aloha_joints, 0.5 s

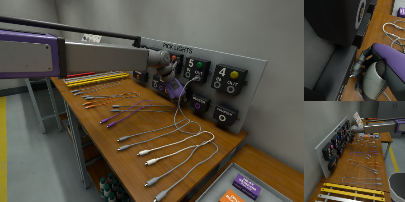R joints 0 83 253 -21 -62 112, 885 -40 52, 48 31 -82, -3 -93 -37, 0, tips 5 42 101, 20 55 102, 7 33 70, -8 29 63, -17 31 56. Torso joints 693. Base. Camera 310 -461 390, 61 65 -46, 75 -66 6
[-0.004, 1.446, 0.253, -0.358, -1.077, 1.961, 0.00, 0.005, 0.042, 0.101, 0.020, 0.055, 0.102, 0.007, 0.033, 0.070, -0.008, 0.029, 0.063, -0.017, 0.031, 0.056, 0.693, 0.000, 0.000, 0.000]

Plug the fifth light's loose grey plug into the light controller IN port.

[-0.007, 1.457, 0.235, -0.373, -1.100, 1.972, 0.00, 0.021, 0.062, 0.085, 0.024, 0.036, 0.085, 0.007, 0.033, 0.069, -0.009, 0.029, 0.062, -0.016, 0.031, 0.057, 0.693, 0.000, 0.000, 0.000]
